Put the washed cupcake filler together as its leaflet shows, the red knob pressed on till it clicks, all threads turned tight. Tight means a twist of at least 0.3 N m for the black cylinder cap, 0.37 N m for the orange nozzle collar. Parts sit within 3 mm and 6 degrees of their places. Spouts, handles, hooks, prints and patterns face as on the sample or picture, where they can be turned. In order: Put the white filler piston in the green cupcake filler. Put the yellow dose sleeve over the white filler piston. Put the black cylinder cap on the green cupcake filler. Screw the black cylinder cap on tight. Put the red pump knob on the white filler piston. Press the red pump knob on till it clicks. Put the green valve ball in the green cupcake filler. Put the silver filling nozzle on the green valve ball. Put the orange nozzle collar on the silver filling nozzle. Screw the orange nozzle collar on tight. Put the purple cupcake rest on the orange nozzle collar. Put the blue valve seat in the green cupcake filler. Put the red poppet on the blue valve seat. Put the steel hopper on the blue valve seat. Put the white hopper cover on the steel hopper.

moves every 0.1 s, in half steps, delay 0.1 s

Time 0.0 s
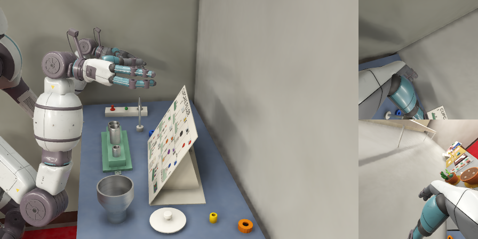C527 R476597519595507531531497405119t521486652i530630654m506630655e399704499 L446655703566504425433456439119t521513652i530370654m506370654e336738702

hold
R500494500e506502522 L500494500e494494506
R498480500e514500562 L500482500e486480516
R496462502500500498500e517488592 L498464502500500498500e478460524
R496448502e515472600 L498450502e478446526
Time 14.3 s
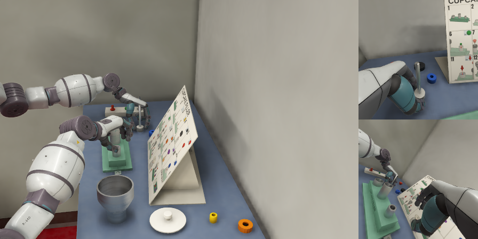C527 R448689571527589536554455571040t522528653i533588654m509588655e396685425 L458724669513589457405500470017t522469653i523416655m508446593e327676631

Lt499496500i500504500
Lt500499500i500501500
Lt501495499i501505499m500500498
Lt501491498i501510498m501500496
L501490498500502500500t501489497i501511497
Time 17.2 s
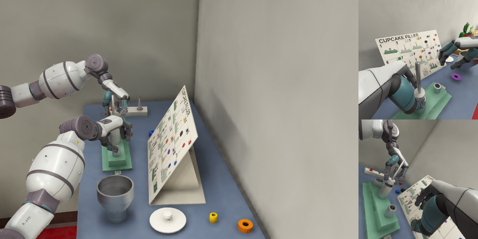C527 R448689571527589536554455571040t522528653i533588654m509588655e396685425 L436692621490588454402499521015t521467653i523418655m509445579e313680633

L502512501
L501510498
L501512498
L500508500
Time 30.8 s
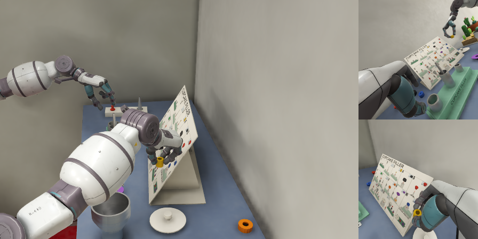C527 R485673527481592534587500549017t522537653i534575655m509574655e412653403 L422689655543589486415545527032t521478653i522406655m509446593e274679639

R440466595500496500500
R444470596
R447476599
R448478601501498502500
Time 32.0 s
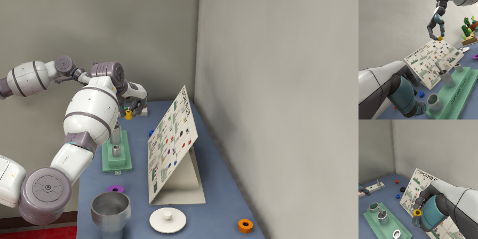C527 R452662589479592533585501553017t522537653i534575655m509574655e422654451 L422689655543589486415545527032t521478653i522406655m509446593e274679639

R449512600e493502586
R446526595502498501500e486512581
R446536588e481516571
R454546568
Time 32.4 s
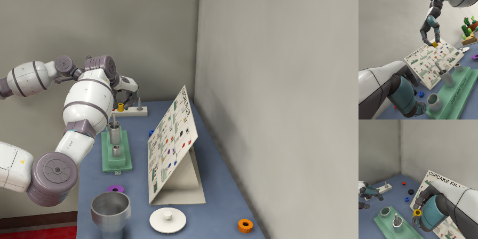C527 R442666609478592533584501554017t522537653i534575655m509574655e420655467 L422689655543589486415545527032t521478653i522406655m509446593e274679639

R468548543501500498500
R486536519
R494520505
hold
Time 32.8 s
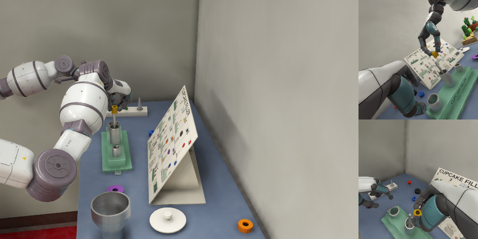C527 R437673615479592533584500554017t522537653i534575655m509574655e417659472 L422689655543589486415545527032t521478653i522406655m509446593e274679639

hold
hold
hold
R497502511501500498500
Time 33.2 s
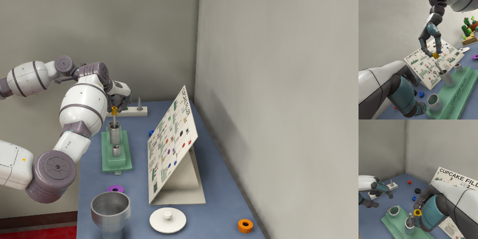C527 R437673614479592533584500554017t522537653i534575655m509574655e417659472 L422689655543589486415545527032t521478653i522406655m509446593e274679639

R494504521499500496500
R490506526497500495500
R491506524497500495500
R492510520
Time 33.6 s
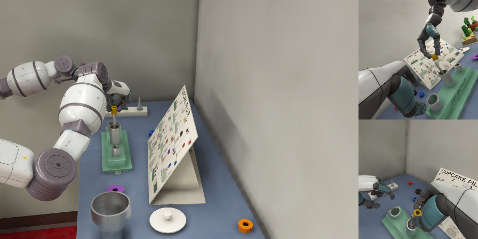C527 R436674618481593532584499554017t522537653i534575655m509574655e416658476 L422689655543589486415545527032t521478653i522406655m509446593e274679639

R497514511501500498500
R499514504501500498500
R500514500
hold
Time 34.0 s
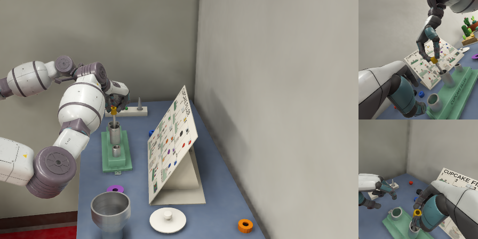C527 R436677620482593532584498554017t522537653i534575655m509574655e415660477 L422689655543589486415545527032t521478653i522406655m509446593e274679639

R500504500
hold
hold
hold
R500514500
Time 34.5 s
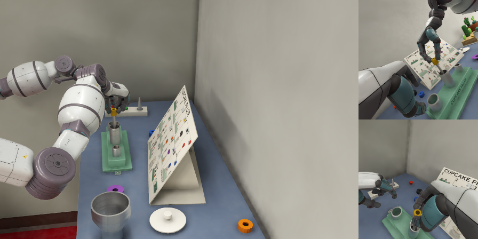C527 R436678620482593532584497554017t522537653i534575655m509574655e415660477 L422689655543589486415545527032t521478653i522406655m509446593e274679639

R501530498
R501542498501500502500e495516490
R502540499
R501538498
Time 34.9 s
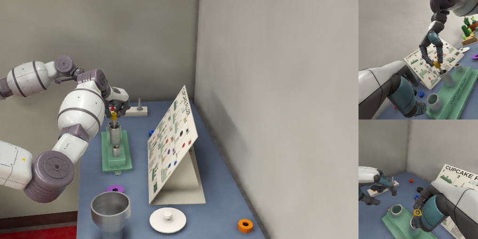C527 R436685620481593532584498554017t522537653i534575655m509574655e414662475 L422689655543589486415545527032t521478653i522406655m509446593e274679639

R499538498
R501530498
R501522498
R500512500
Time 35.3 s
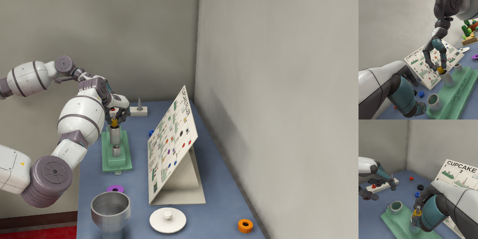C527 R436690620481593532584498554017t522537653i534575655m509574655e412665474 L422689655543589486415545527032t521478653i522406655m509446593e274679639

hold
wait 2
R500500500500502500500t500504499i500498499m500498499
R500500500500506500500t501500500i500499500m500499500
R498500499500508500500t500499500i500501500m500501500
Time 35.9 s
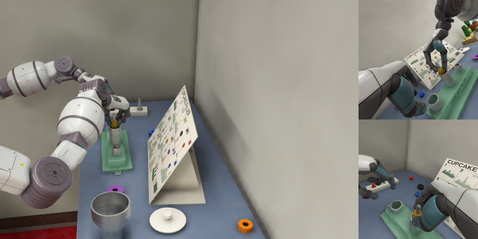C527 R436691620482593533585498553018t522536653i534575655m509574655e411666475 L422689655543589486415545527032t521478653i522406655m509446593e274679639

R498500499500508500500
Rt500499500i500501500m500502500
Ri500502500
Rt500495500i500506500m500506500
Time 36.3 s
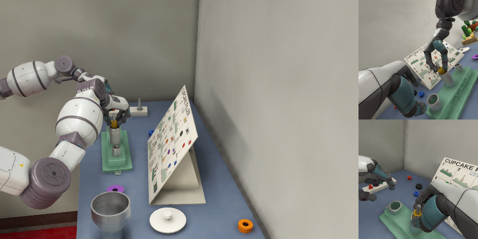C527 R435691620483593533587498550021t522535653i534576655m509576655e411667475 L422689655543589486415545527032t521478653i522406655m509446593e274679639

Rt499492500i500510500m500510500
Rt499491500i500511500m500512500
Rt500495500
Rt500499500
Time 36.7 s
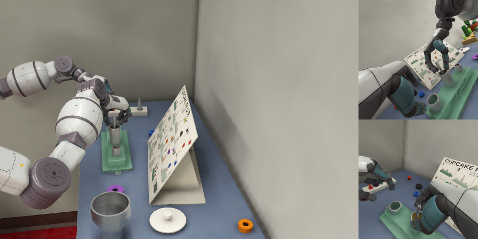C527 R435691620483593533587498550041t521526653i534588655m509588655e411667475 L422689655543589486415545527032t521478653i522406655m509446593e274679639

hold
Lt500503501i501496501m499500504
Lt500513502i503486502m498495525
Lt500524501i506475501m497469551
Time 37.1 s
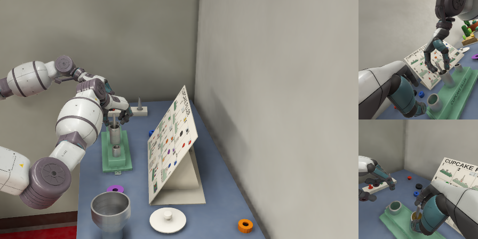C527 R435691620483593533587498550042t521527653i534589655m509589655e411667475 L422689655543589486415545527046t521486655i524396656m507445609e274679639

Lt500529498i510472498m499440553
Lt500523497i506483498m502432534
Li506489498m502461511
Lm502478501
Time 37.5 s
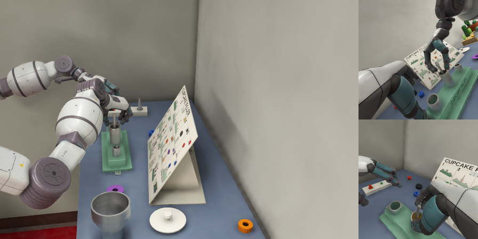C527 R435691620483593533587498550042t521527653i534589655m509589655e411667475 L422689655543589486415545527117t521513652i532372654m508378655e274679639

hold
hold
R500476500 L526502504502492501500t500497501i500503501m500506500
R499450498e514476502 L556504509504484501500t500494501i500506500m500511499
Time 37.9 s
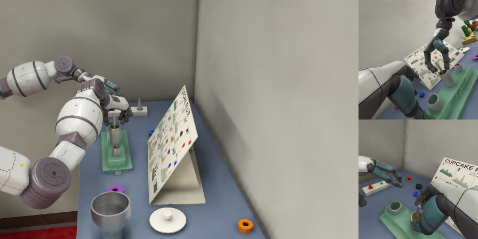C527 R435690620483593533587498550042t521527653i534589655m509589655e411666475 L423690655543589487414545525119t521513652i534373655m509371655e274679640

R495424488499502496500e521466498 L588506512505474504500t500491501i500509500m500511500
R490426472497504489500e523470486 L607510518505468506500t500490500i500509499m500510500
R476448442496504478500e518488462 L618514519503466509500t500490500i500509499m500510500
R463478416494506471500e511506436 L619514519502464509500t500489500i500510500m500511500e621514472
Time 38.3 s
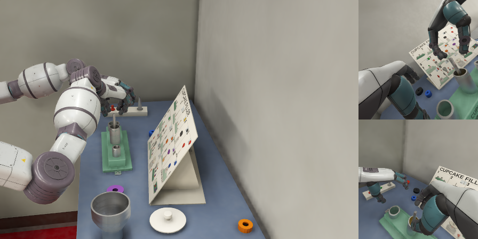C527 R434676614491594533587491548042t521527653i534589655m509590655e415661472 L442692659541591497409541509095t521501653i533385654m509386654e291680638

R455506399491506468500e502518423 L621514520500464513500t500494500i500505500m500505500e632510463
R455518399491508466500e498520422 L620520517499464516500t500494500i500506500m500504500
R457528401491508466500e493520425 L619518521496464520500t500495500
R458534404491506466500e491520426 L616524523496464522500t500497500i500502500
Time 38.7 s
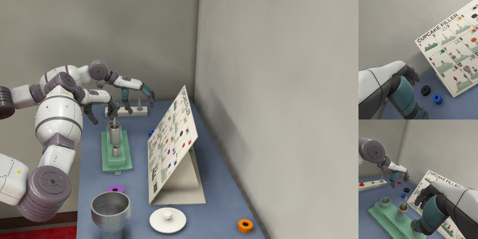C527 R425679592518594528585471543042t521527653i534589655m509590655e415665456 L468696664528596503405528483078t521492653i533394654m509393654e319680631

R457542408491506468500e487524431 L610530523495466524500t500489500i500505500m500506499
R461546415492506470500e485524439 L605534519494468525500t500499500i500501500m501500500
R470546434493506475500e484520456 L595540518492470527500m500499500
R482540457493504481500 L585544517492472525500t500503500i500498500
